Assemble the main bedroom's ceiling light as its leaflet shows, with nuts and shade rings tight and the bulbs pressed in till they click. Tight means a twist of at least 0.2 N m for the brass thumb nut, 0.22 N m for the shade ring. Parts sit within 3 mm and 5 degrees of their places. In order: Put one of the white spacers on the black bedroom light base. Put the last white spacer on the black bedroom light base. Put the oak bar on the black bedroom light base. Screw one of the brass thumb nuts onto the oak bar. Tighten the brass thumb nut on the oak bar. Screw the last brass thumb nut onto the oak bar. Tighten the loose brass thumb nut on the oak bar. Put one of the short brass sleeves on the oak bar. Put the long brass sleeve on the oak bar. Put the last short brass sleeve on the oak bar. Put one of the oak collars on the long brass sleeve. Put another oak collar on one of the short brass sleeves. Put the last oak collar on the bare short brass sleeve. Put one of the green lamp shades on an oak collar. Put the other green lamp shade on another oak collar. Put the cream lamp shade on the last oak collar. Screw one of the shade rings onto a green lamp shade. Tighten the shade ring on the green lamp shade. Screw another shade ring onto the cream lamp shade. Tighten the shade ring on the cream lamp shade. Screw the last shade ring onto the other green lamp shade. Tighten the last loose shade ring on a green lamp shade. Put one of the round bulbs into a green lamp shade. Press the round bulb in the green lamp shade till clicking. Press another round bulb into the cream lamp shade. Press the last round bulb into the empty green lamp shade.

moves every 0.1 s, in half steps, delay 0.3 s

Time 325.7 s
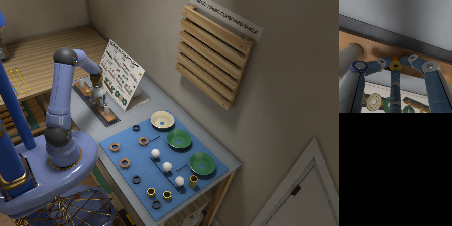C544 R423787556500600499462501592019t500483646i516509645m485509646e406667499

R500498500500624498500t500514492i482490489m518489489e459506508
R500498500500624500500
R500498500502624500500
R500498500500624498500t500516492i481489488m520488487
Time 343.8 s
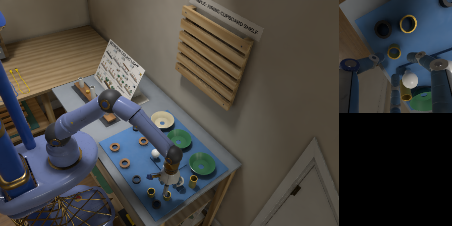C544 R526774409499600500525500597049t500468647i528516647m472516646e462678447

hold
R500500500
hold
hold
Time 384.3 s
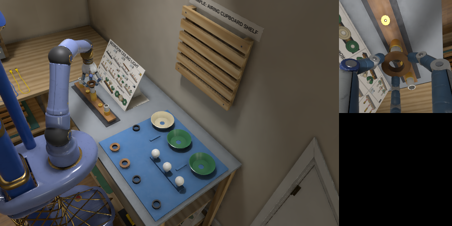C544 R410757571501600499402501520048t500469646i529517646m472517646e402665496

R500536500
R500550500
R500542500
R500522500
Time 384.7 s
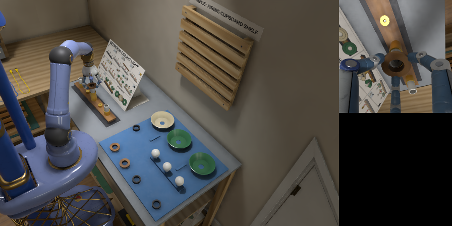C544 R410762571501600499402501520048t500469646i529517646m472517646e403666497

hold
hold
hold
Rt500508498i489494497m510494497
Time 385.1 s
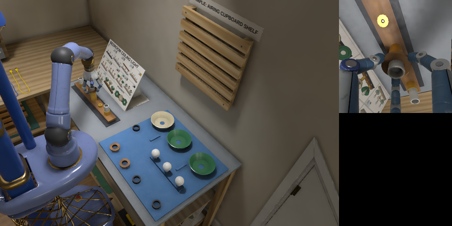C544 R410770571501600499402501520048t500469646i529517646m472517646e403668500

Rt500499500i499500500m501500500
Ri501500500m499500500
Rt500499500i501501500m499501500
Rt500499500i501501500m499501500
Rt500498500i502501500m498501500
Rt500496500i503502500m497502500
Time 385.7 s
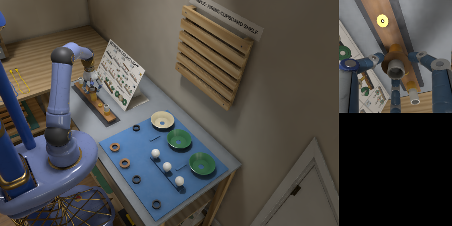C544 R410770571501600499402501520052t500467646i531517646m470518646e403668500

Rt500496500
Rt500497500i501501500m498501500
Rt500498500m499500500
R500488500
R500466500
R503450495t500497500i503501500m497501500
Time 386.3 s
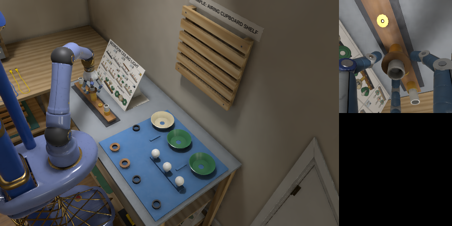C544 R410770571501600499402501520060t500462647i533519646m467520646e403668500

R508446488
R523454471500504500500
R542468451500508500500
R561482427500512500500
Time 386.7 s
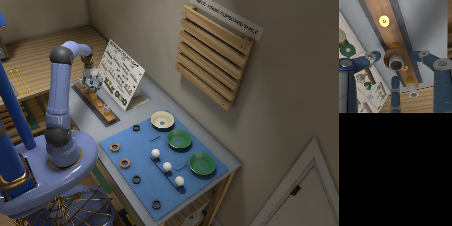C544 R410763570501600499402501520063t500460647i534520646m466520646e403666498

R577492410498516500500
R583498401498520500500
R584504396498522500500
R584508394498522500500
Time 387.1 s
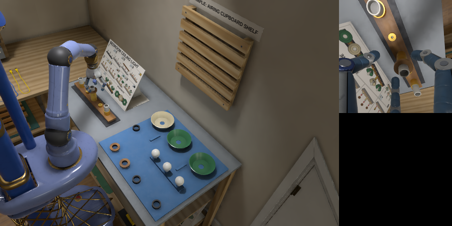C544 R418757561501600500403501525066t500459646i536520646m464520646e405660488

R581512393498522498500
R577514390498522498500
R570516387498522500500
R566516386498522500500
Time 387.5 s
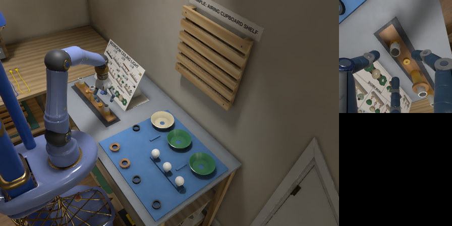C544 R437758537500600500409500541066t500459646i536520646m464520646e408655474

R561518384498522498500
R557520381498522498500
R552522378498524498500
R548524377498524498500
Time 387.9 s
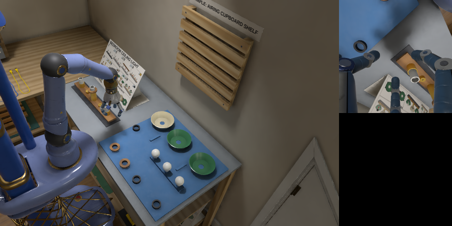C544 R450761516499600500415499553066t500459646i536520646m464520646e408652463

R545526375498522498500
R542526376498520500500
R539530374498520500500
R535532383498518498500
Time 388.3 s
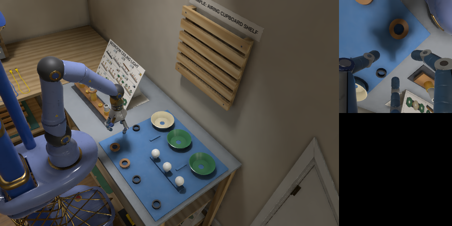C544 R461766488500600500427499568066t500459646i536520646m464520646e408651456

R531532396498514498500
R523532420496510499500e539508521
R517536450496506499500
R510530476
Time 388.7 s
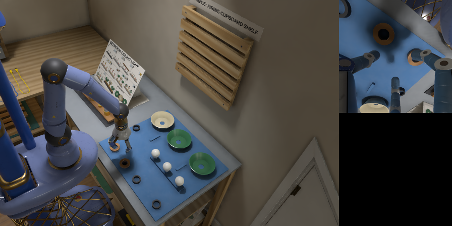C544 R468772465499600501435499576066t500459646i536520646m464520646e412651454

R504516489
hold
hold
R502500502
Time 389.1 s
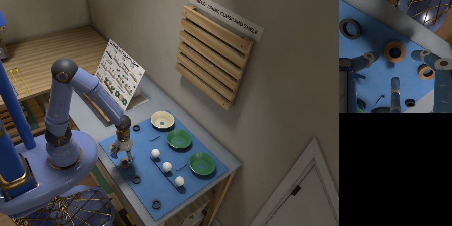C544 R471779453499600500439500580066t500459646i536520646m464520646e420653458

R502508502
R500520500
R500534500
R500546500
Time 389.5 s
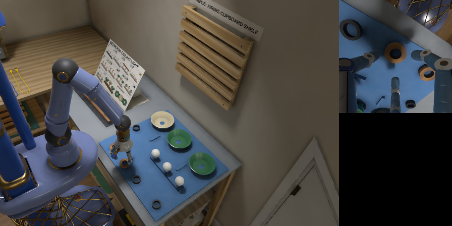C544 R471779453500600499439500579066t500459646i536520646m464520646e420653458

R500548500t500505500i496498500m504498500
R500540500
R500524500t500505500i496498500m504498500
R500510500t500505500i496498500m504498500
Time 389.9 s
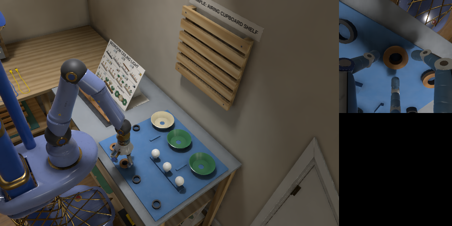C544 R472787453499600499439500579066t500459646i536520646m464520646e427656462

Rt500505500i496498500m504498500
Rt500505500i496498500m504498500
Rt500505500i496498500m504498500
Rt500503499i495497499m504497499
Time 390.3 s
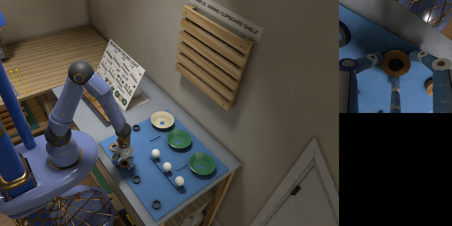C544 R472792453500600499439500579054t500466647i531518646m469518646e432658463

Rt500509497i488492496m512493496
R497490505t500515494i480488492m520488492
R494472511500498500500t500516494i479488491m521488491
R490454530500496500500
R487444558500492500500
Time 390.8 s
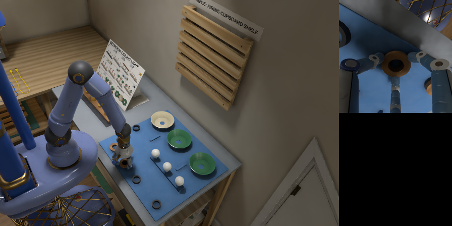C544 R472792453500600499439500579050t500468647i529517647m471517647e432658463

R482442585500488500500
R475444606500484502500
R474448621500482502500
R473452627502482500500
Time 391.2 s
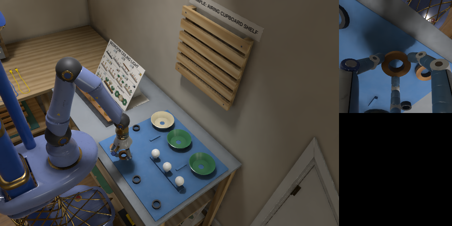C544 R469782462500600499436501577048t500469646i529517646m472516646e422654462

R470458630502480502500
R464462631502480502500
R462466631500480502500
R458468630502478502500
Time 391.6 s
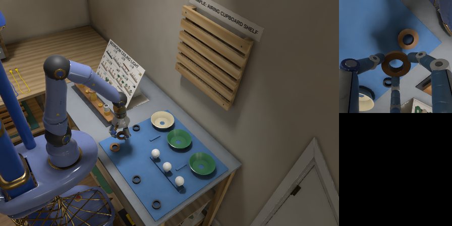C544 R464771487501600499427501568048t500469646i529517646m472516646e412652460

R451470629502478502500
R447472626502478502500
R442474625502480502500e490514553
R436478622502480502500e487518558
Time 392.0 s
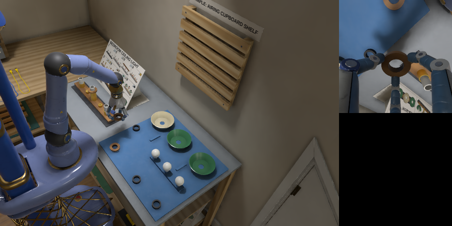C544 R456764514501600499417501556048t500469646i528517646m472516646e410653466

R427480618502480502500
R422482613502478502500
R417484609502478502500
R411486609502480502500
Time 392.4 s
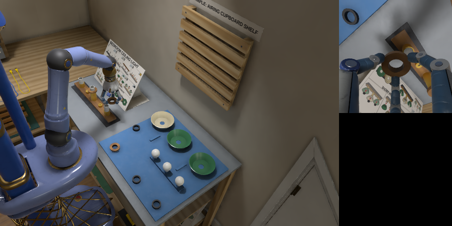C544 R444759540501600498410501544048t500469646i528517646m472516646e408656477

R408488603502480500500
R405492600502480500500
R400496596502480502500e468542565
R396500593502480502500
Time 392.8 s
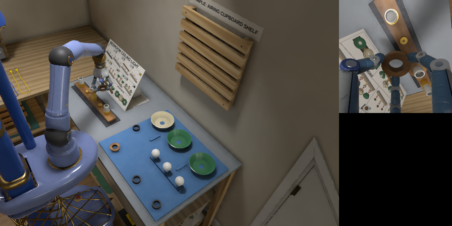C544 R429755560501600499405501531048t500469646i528517646m472516646e406661489

R395506589502480502500
R396512587502482502500
R405522581502486502500
R420534572502490502500
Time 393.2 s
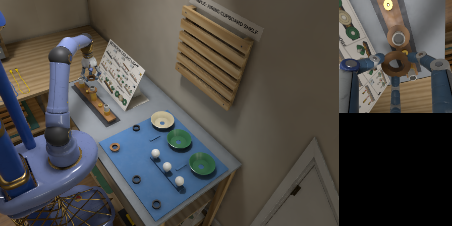C544 R405754583502600499401502515048t500469646i528517646m472516646e399670503

R443544554
R471550530502498502500
R490540512
R499520504
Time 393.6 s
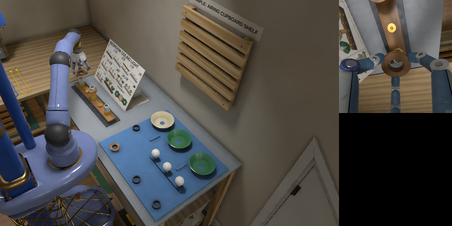C544 R386759599502600499400502506048t500469646i528517646m472516646e392686517

hold
hold
hold
hold
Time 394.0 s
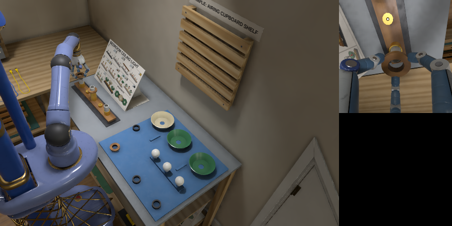C544 R384766602501600500400501505048t500469646i528517646m472516646e390692522

R502512498
R502522498
R502524500
R500522500
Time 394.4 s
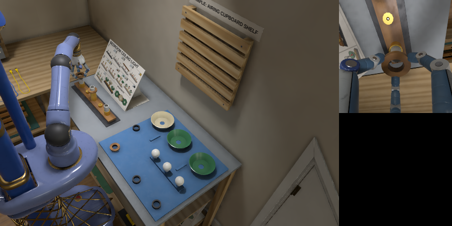C544 R384766602501600500400501506048t500469646i528517646m472516646e391692521

R500536500
R500550500
R500542500
R500522500
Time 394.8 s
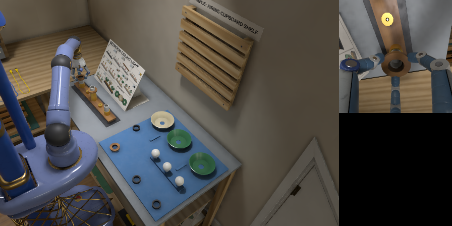C544 R384772602501600500400501506048t500469646i528517646m472516646e391693522

R500506500
hold
hold
Rt500508498i490494497m510494497
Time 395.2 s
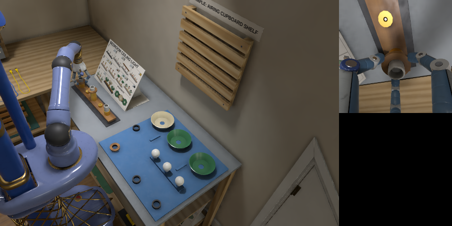C544 R384779602501600500400501505048t500469646i529517646m472516646e391695523

Rt500501500i499500500m501500500
Rt500499500i501500500m499500500
Rt500498500i501501500m499501500
Rt500498500i501501500m499501500
Rt500498500i502501500m498501500
Rt500495500i504502500m496502500
Ri503501500m497501500
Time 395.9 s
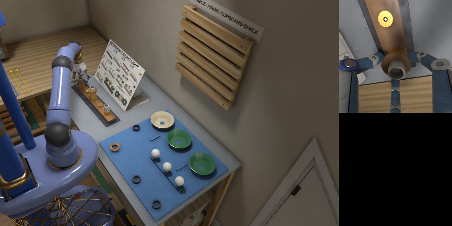C544 R384779602501600500400501505052t500467647i530518647m470517647e391695523

Rm498501500
hold
R500488500
R500468500
R501446496t500497500i502502500m498502500
R504434489
